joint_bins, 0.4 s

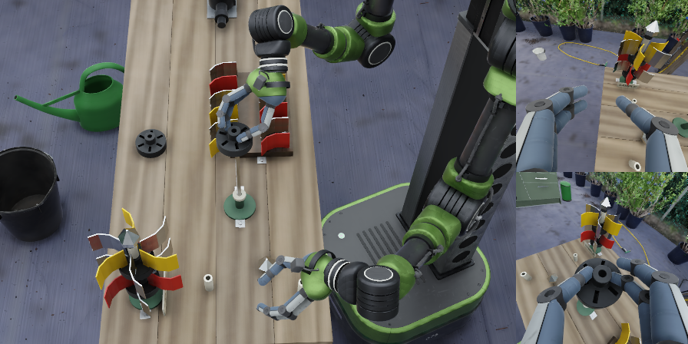R joints -7 -1 132 45 -97 58, 533 -57 313, 79 29 -54, 50 -82 28, 26, tips 0 -21 148, 12 29 147, -12 17 148. L joints 28 13 104 69 -104 47, 622 303 273, 78 -28 -56, -34 -94 0, 40, tips 0 29 145, 12 -28 147, -12 -28 147. Torso joints 690. Base. Camera 873 844 1543, -23 -52 -82, -91 41 -1

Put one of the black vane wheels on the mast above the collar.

128 120 121 127 139 117 23 128 128 128 128 128 128 128 128 128 128 128 128 128 128 128 80 128 128 128 128 128 128 128 128 128 128 128 128 128
